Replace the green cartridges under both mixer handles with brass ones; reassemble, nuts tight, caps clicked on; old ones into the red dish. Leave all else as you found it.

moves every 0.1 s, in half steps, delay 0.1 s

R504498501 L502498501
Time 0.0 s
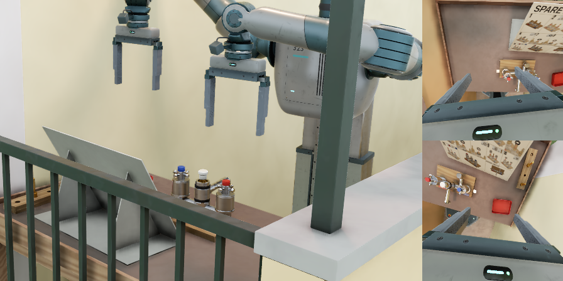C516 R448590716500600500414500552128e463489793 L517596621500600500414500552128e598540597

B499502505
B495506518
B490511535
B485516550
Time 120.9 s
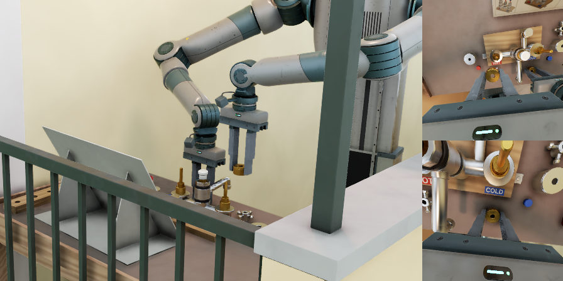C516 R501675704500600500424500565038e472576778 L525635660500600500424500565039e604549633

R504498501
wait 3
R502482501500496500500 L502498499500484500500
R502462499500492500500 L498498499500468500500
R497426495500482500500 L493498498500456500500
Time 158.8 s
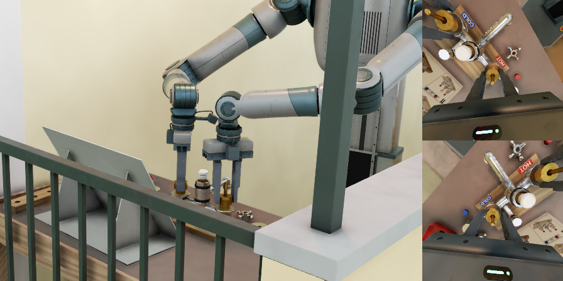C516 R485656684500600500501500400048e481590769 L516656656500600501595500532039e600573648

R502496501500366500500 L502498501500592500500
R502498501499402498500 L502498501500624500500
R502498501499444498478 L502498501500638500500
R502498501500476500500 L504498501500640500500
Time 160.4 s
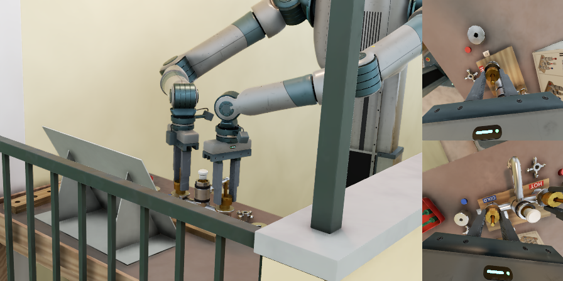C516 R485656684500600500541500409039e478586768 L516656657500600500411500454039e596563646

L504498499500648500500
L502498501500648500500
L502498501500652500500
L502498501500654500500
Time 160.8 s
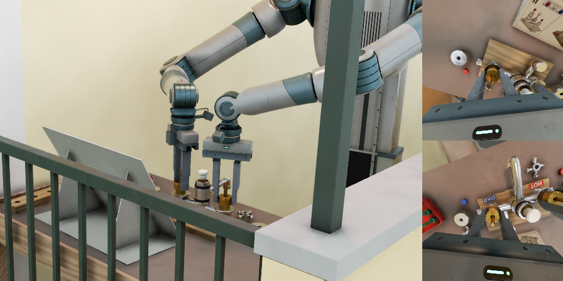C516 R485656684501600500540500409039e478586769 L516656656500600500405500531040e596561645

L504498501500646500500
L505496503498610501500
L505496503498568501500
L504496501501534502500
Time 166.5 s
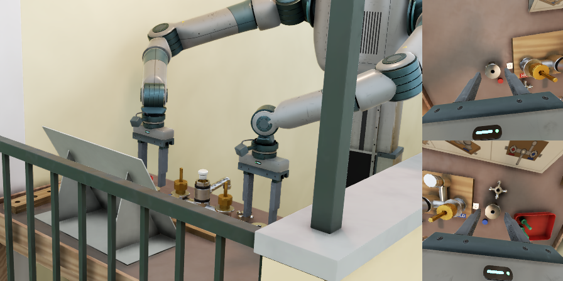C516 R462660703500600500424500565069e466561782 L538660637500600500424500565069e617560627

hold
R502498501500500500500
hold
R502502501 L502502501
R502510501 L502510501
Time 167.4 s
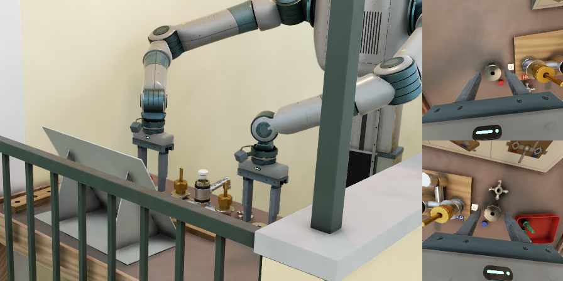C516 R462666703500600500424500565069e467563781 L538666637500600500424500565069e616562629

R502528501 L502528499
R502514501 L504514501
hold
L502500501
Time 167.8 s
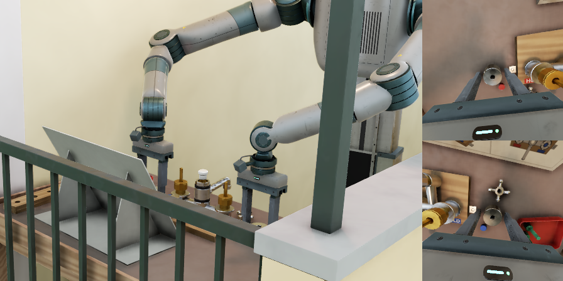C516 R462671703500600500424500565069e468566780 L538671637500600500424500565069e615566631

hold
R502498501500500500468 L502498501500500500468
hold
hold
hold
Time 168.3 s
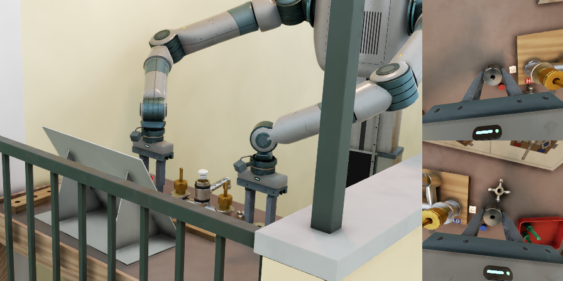C516 R462671703500600500424500565050e468567780 L538671637500600500424500565050e615567631

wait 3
R504484501 L502484501
R504468499 L502468501
R505438497 L499440504
R511414493 L496414507
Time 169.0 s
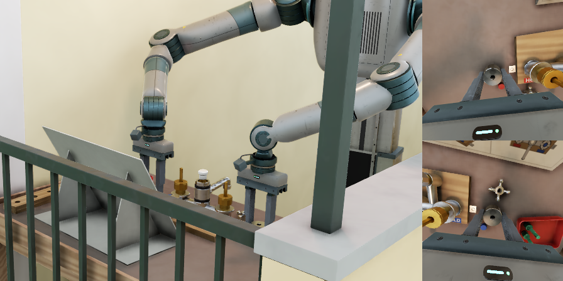C516 R462669703500600500424500565050e468566780 L538669637500600500424500565050e615565631

R521394486 L486394516
R531386477 L476386525
R543386466 L462388537
R553394457 L452394544
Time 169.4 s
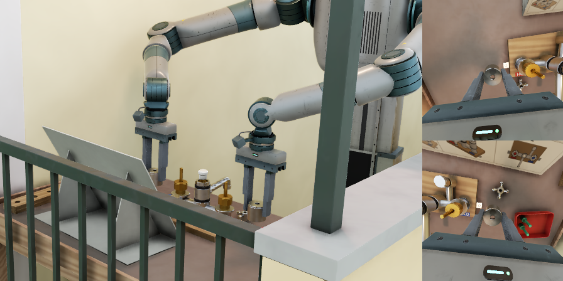C516 R465654701500600500424500565050e466559782 L535653639499600500424500565050e615556627

R563406450 L442404553
R571418441 L436418561
R575438440 L432440564
R574462443 L434464561
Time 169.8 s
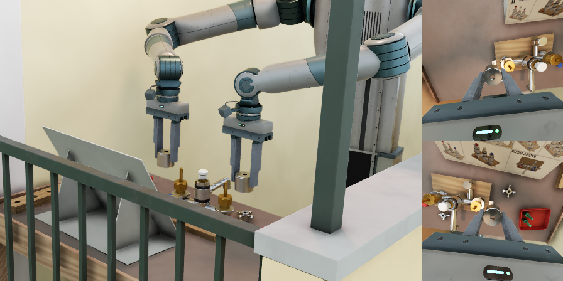C516 R474637692500600500424500565050e465556776 L526637648500600500424500565050e607547631

R555490458 L450490547
R534510474 L472510528
R516514490 L491514511
hold
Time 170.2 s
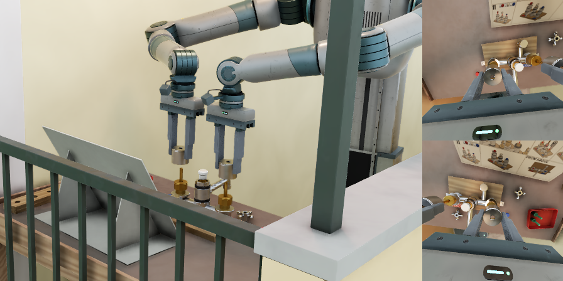C516 R484634684500600500424500565050e465558767 L516634656500600500424500565050e597546639

hold
R504498501
hold
hold
R502508499 L504508501
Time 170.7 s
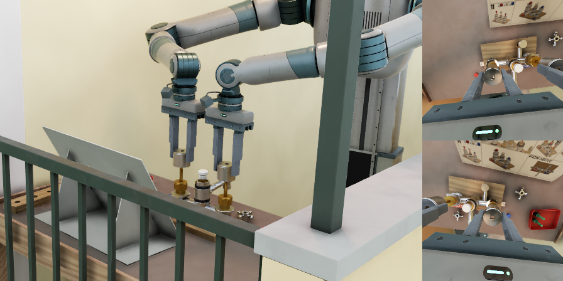C516 R485635684500600500424500565050e466559767 L516635657500600500424500565050e597547639

R502520499 L504520501
R502538501 L505540503
R502552501 L502552501
R502562501 L502562501
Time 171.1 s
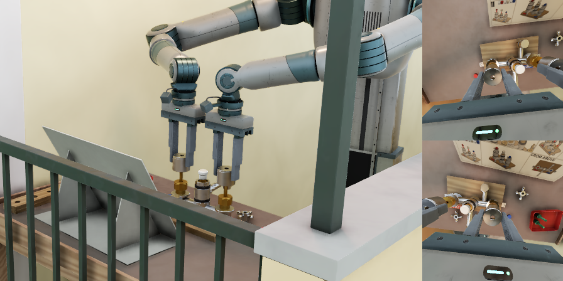C516 R484639684500600500424500565050e466561766 L516639657500600500424500565050e597549640

R502564501 L502562501
R502560501 L504562501
R502556501 L504556501
R504544501 L504546501
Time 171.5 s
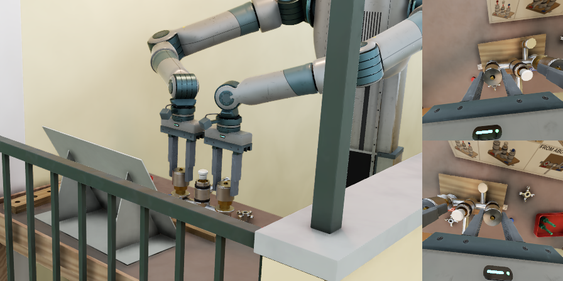C516 R484649684500600500424500565050e468565766 L515649657500600500424500565050e596555643

R504530501 L502530501
R502514501 L502514501
L502504501
hold
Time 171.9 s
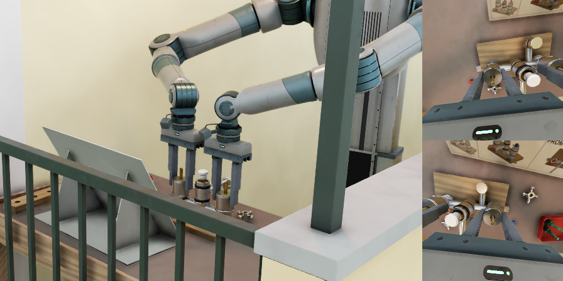C516 R485656684500600500424500565050e469568765 L516656657500600500424500565050e596559645

R502498501
hold
hold
R502500499500500500515 L504498501500500500515
hold
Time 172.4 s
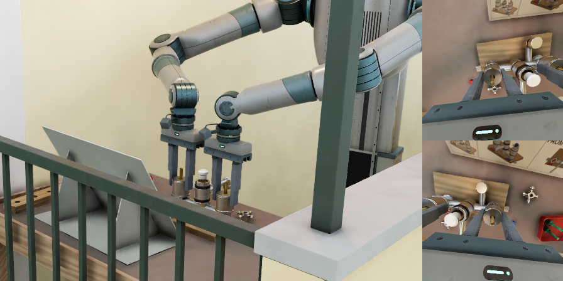C516 R485656684500600500424500565050e469568765 L516656657500600500424500565055e596560645

hold
hold
R502488501 L502490501
R502472501 L502476501
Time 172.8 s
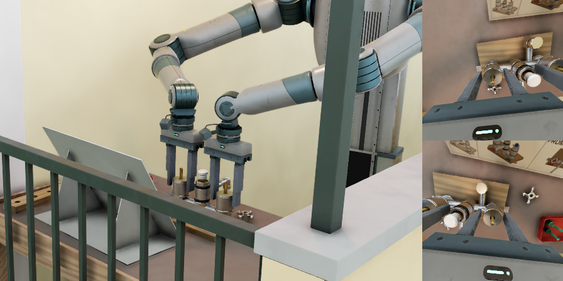C516 R484656684500600500424500565065e469568765 L516656657500600500424500565065e596560645

R502442501 L502450501
R502408501 L502422499
R498386501 L505412503
R491378505 L510422506
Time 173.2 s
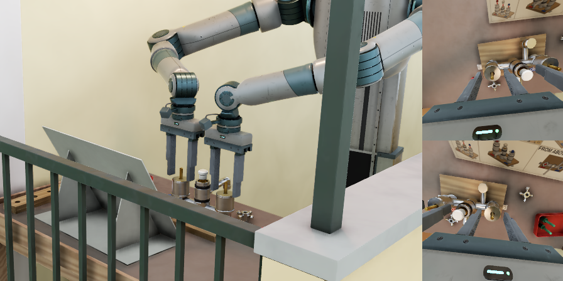C516 R484646684500600500424500565065e468565766 L515647657500600500424500565065e596555643

R467404509500500500510 L519460516500500500510
R438452515 L531504531
R416512521 L543548544500502500500
R406558521 L552578554
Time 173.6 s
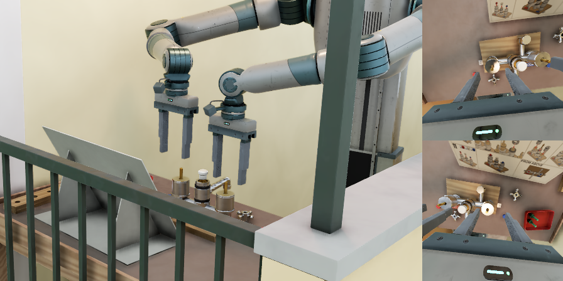C516 R477632685500600499424500565075e465557769 L519642660500600499424500565075e598550639

R406588521e504516507 L557594557
R410602520501498502500 L557598557502502499500
R418608520 L550586549
R426610518 L539564537
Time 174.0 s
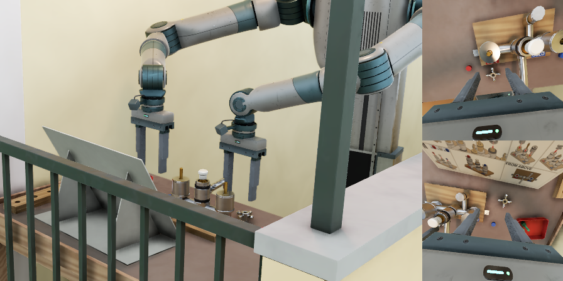C516 R463645688501600500424501565075e465559772 L526656668500600500425500566075e601559639

R440598516 L525538524500502500500
R456576512 L514520513
R473546507
R488522503
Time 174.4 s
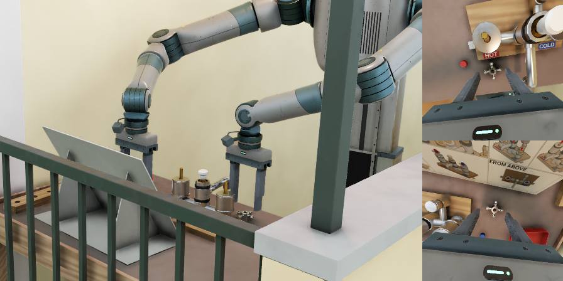C516 R451663691501600500423501564075e467565769 L531665673500600500425500567075e603564640

hold
hold
hold
R502504501 L502504501500498500500
R502514501500502500500 L502514499
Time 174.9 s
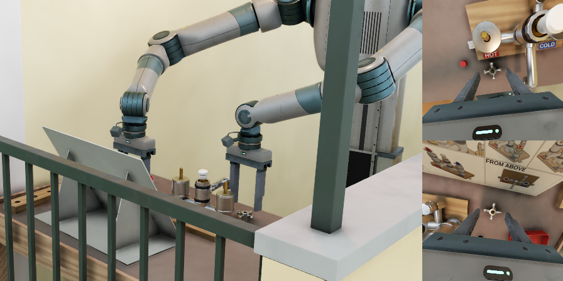C516 R450665691500600500423500564075e468566769 L531665673500600500425500567075e603565640

R502530501 L502530499
R504540499500502500500 L502540499500498500500
R504540499 L502540501
R504530499 L502530501
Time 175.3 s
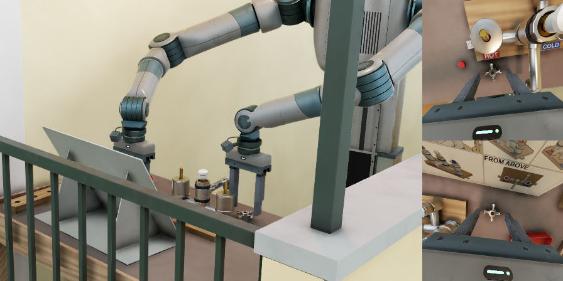C516 R450670691500600500424500565075e469568768 L531670673500600500425500566075e603567642

R502516501 L502518501
R502506501 L504508501
R502502501
hold
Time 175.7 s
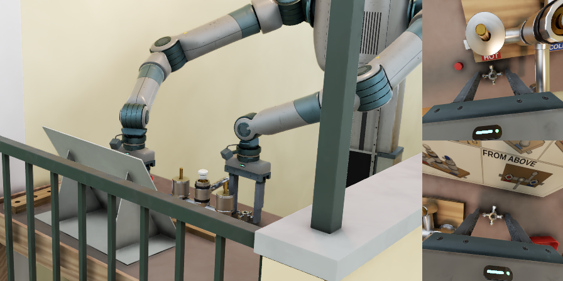C516 R450674691500600500424500565075e470571766 L531674673500600500424500565075e603570643

R502498501 L502498499
R502496501500500500469 L502498499500500500469
hold
hold
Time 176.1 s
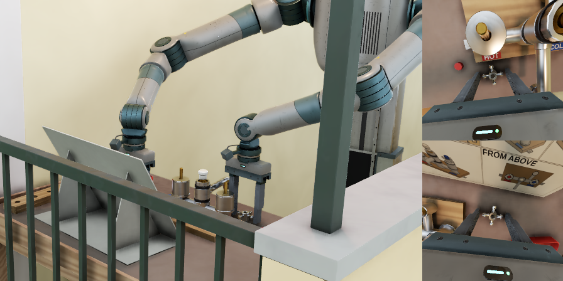C516 R450674691500600500424500565069e470571766 L531674673500600500424500565075e603570643

hold
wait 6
R502480501 L502484501
R504462501 L502466501
R510432499 L499436498
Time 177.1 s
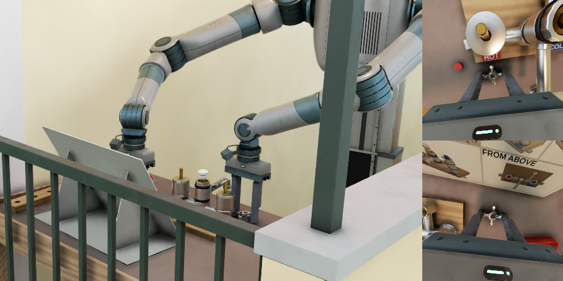C516 R450674691500600500424500565056e470571766 L531674673500600500424500565056e603570643

R518406499 L499410496
R534388495 L493390489e499442473
R550382493 L487378483
R569388487 L476378473
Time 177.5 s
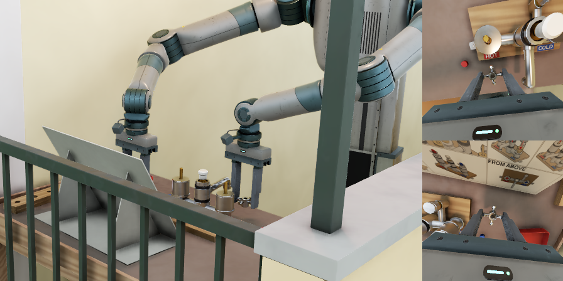C516 R452660691500600500424500565056e467564770 L530661672500600500424500565056e603562639

R583396484 L468382465
R597410482 L456392454
R606422478 L450408445
R612444478 L449442441
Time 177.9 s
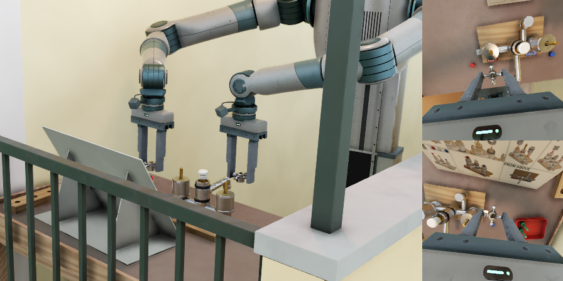C516 R464642688500600500424500565056e465558772 L525641667500600500424500565056e601550636

R608466477 L453478449
R583494484 L467510463
R553512490 L483524482499500502500
R524514498 L496522493
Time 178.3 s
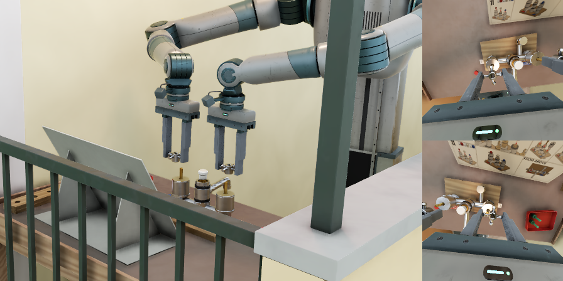C516 R482636684500600500424500565056e465558767 L516635658501600501424500565056e597547639

hold
hold
R504498501
hold
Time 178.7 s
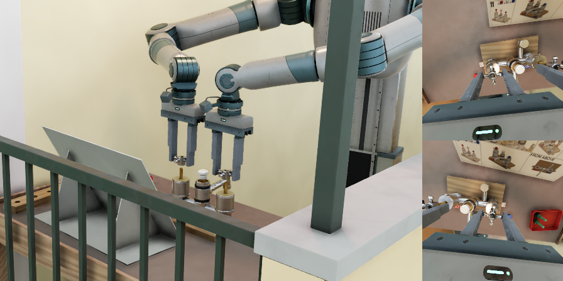C516 R484638684500600500424500565056e466560766 L515638657500600500424500565056e597549640

hold
hold
R502506501 L502506501
R502516501 L504516501
R502528501 L504528501
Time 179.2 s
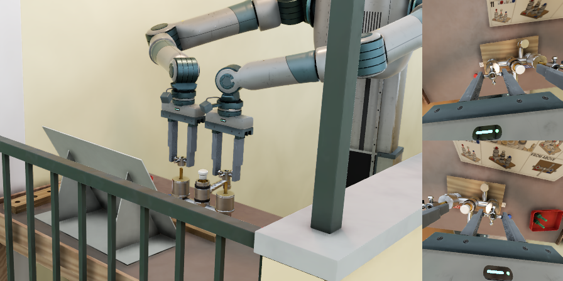C516 R484639684500600500424500565056e466560766 L515639656500600500424500565056e597549640

R502532499 L504532501
R502536501 L502536501
R502536501 L502538501
R502538501 L502538501
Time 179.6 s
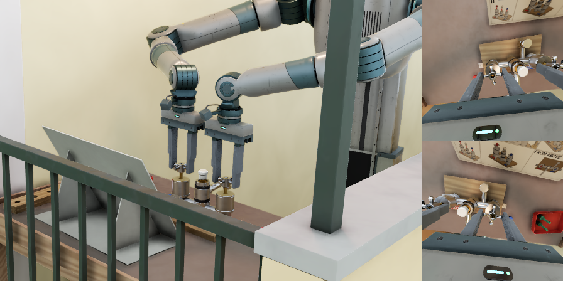C516 R485644684500600500424500565056e467562766 L516644657500600500424500565056e597552641

R502538501 L502536501
R502534501 L502532501
R502528501 L502528501
R502522501 L502524501
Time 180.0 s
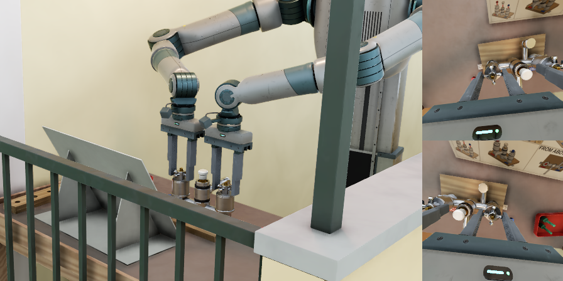C516 R484649684500600500424500565056e468565765 L516648657500600500424500565057e596555643

L502522501
R502512501 L502512501
R502502501 L502502501
R503498503 L502500501
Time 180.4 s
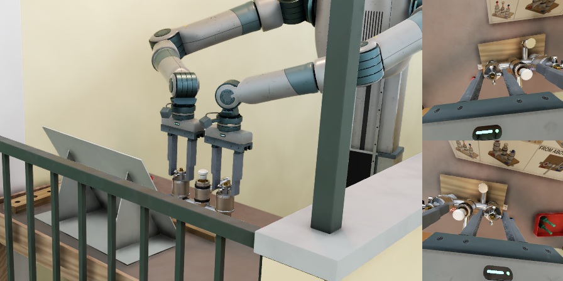C516 R484649684500600500424500565056e468565765 L516648657500600500424500565056e595556644

hold
hold
hold
R502500501500500500515 L504500501500500500515
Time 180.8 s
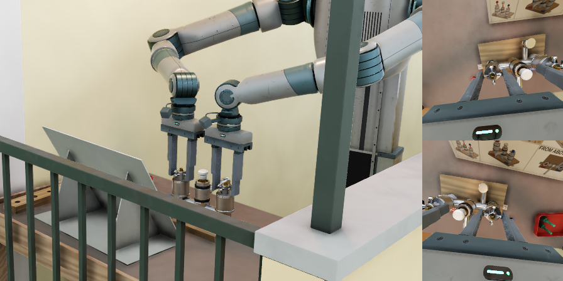C516 R484649684500600500424500565056e468565766 L516648657500600500424500565056e596555643

hold
R502498501
hold
R504488501 L504490499
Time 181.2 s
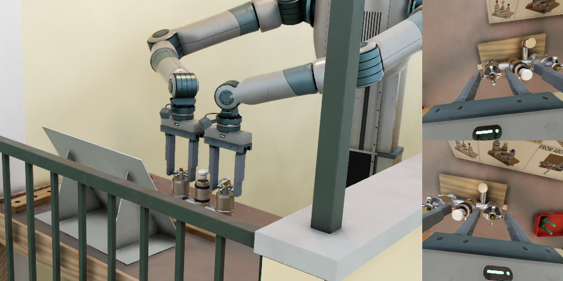C516 R484649684500600500424500565071e468565766 L516649657500600500424500565071e596555643

R504476499 L502478499
R502452499 L502452501
R502424501 L504424501
R500400508 L510400499
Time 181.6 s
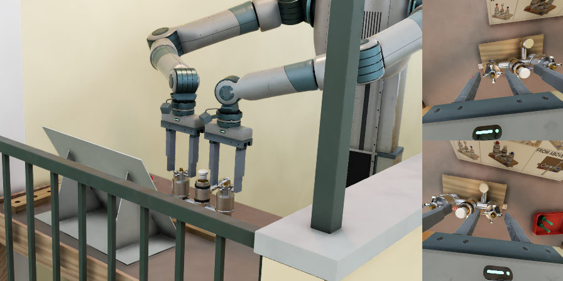C516 R485646684500600500424500565071e467563766 L515646656500600500424500565071e596554642

R498386517 L518386499
R494404533 L536404496
R486440549 L554440492
R482496563502500499470 L567496488500500500470
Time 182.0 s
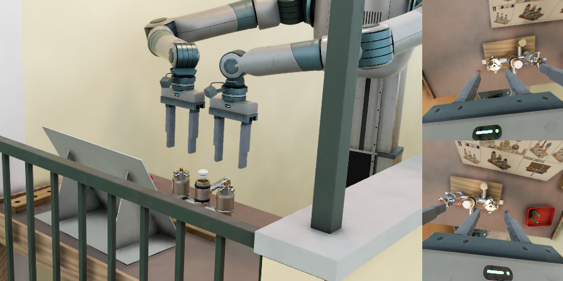C516 R483627687500600499424500565071e465556769 L519627656500600500424500565071e599543636

R479546568 L571546487
R479584568 L569586487
R481604561 L565606489
R484614554 L557614489
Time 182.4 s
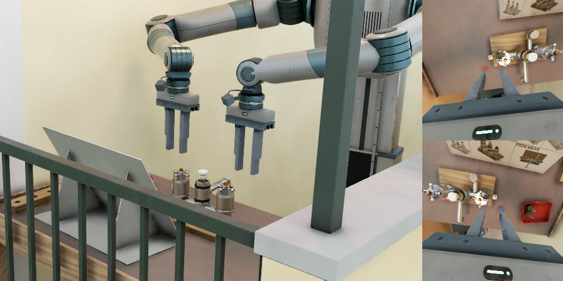C516 R480635698501600500424500565041e464554780 L530635654500600500424500565041e608545629

R486618549 L551618490
R489616542 L545616492500498500500
R492612538 L542612495
R494596531 L536596494
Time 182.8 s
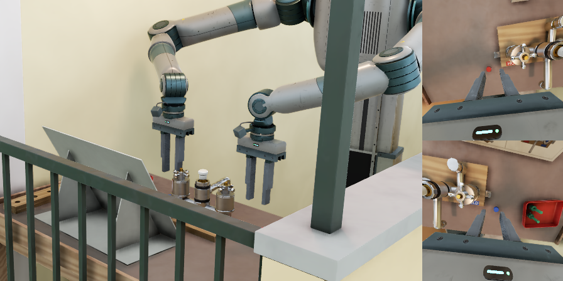C516 R477655706501600500424500565041e466559786 L538655652500600500424500565041e614556628

R496572522 L526572495
R497544513499500502500 L516544498
L508520500
hold
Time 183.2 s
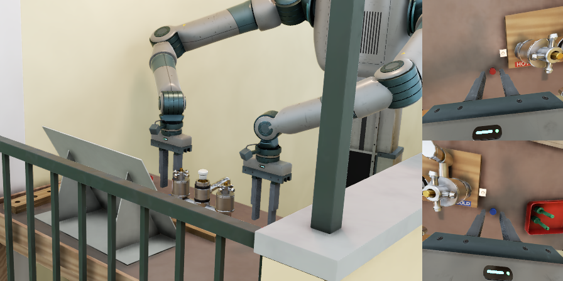C516 R476667709501600500424500565041e468564787 L542667651500600500424500565041e617564629

R502498501
hold
hold
R502510501 L502510501
R502522501 L502524501
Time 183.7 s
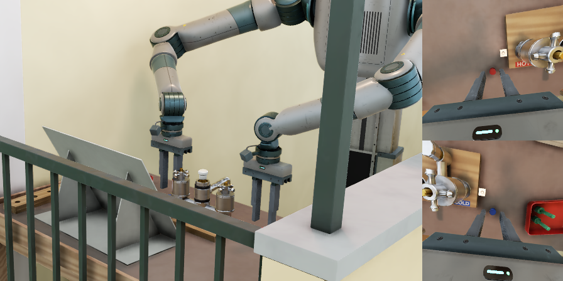C516 R476668710500600500424500565041e468565787 L542668651500600500424500565041e617565629

R502534501e504514482 L502534501
R502534499 L502534499
R502524499 L502524499
R502512499 L504514499
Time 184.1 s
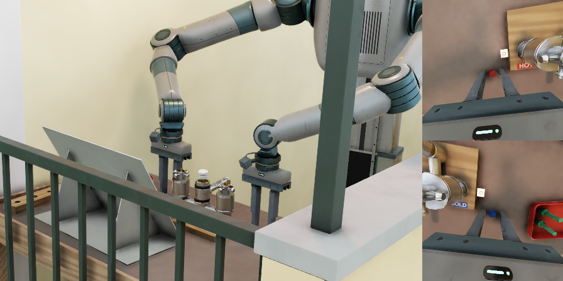C516 R476674710500600500424500565041e469566785 L542673651500600500424500565041e617568631

hold
hold
R502498501 L502498501
R502498501500500500467 L502498501500500500467
hold
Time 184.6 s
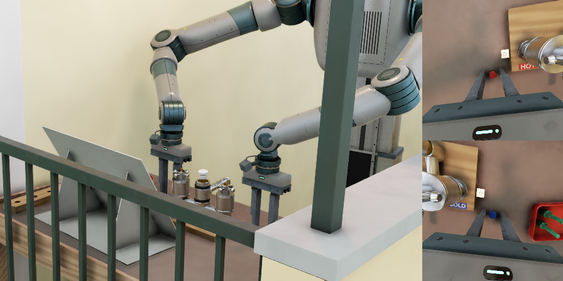C516 R475675710500600500424500565041e469567785 L542675651500600500424500565041e617569632

hold
hold
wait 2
R502484501 L502484501
R502466499 L502466501
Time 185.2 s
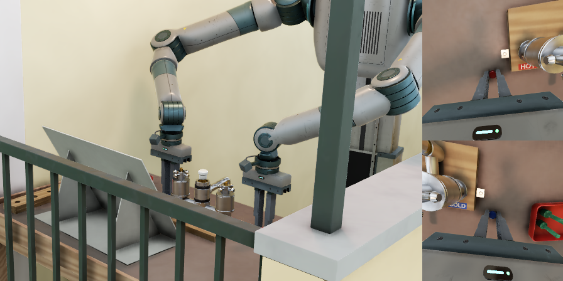C516 R475675710500600500424500565020e469567785 L542675651500600500424500565020e616569632

R503432497 L498434501
R506404492 L494408502
R510384483 L485384504
R513376472 L473376509
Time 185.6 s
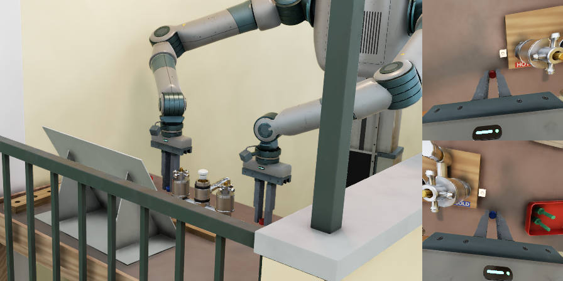C516 R476666709500600500424500565020e467563787 L542666651500600499424500565020e617564629

R518378458 L459376511
R522384444 L446384515
R528396428 L428396517
R533412414 L414412519
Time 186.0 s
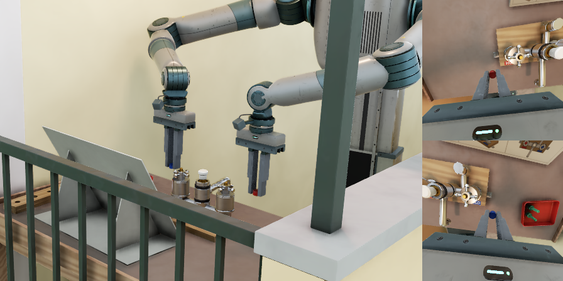C516 R478645703500600499424500565020e465557785 L535645653500600500424500565020e613552628

R536446410 L408446521
R533482414 L414482519
R525512439 L440514514
R514526467 L469526508
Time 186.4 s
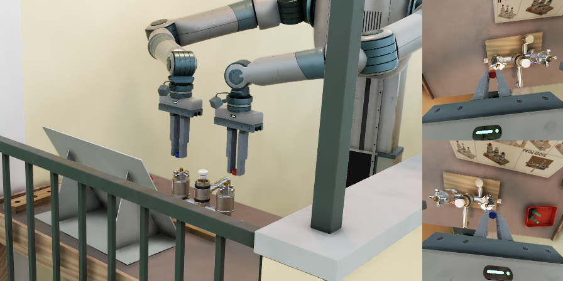C516 R483635688500600500424500565020e465558771 L520635656501600500424500565020e600547636

R508522490 L491522505
hold
hold
hold
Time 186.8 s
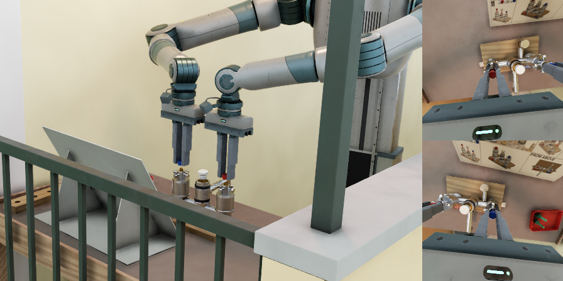C516 R484639684500600500424500565020e466561766 L515639657500600500424500565020e597549640

hold
hold
hold
R502506499 L504506501
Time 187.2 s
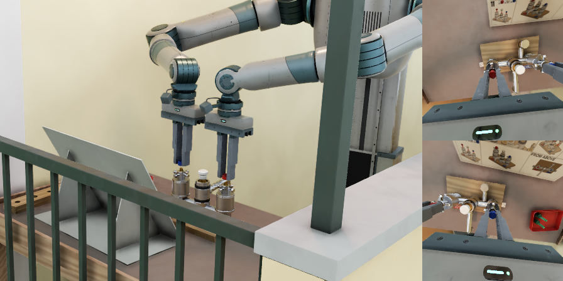C516 R484639684500600500424500565020e466561766 L515639657500600500424500565020e597549640

R502514499 L504514501
R504522499 L504522501
R502522501 L504522501
R502516501 L504516501
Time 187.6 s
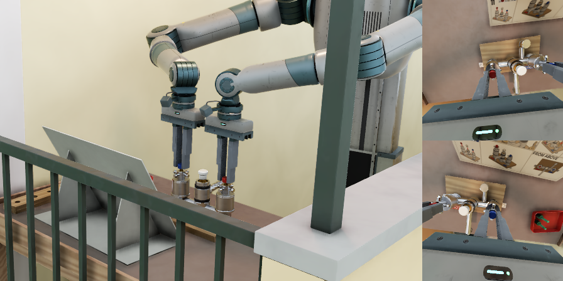C516 R485642684500600500424500565020e467562766 L516641657500600500424500565020e597551641

hold
hold
hold
hold
R502498501500500500515 L502502501500500500515
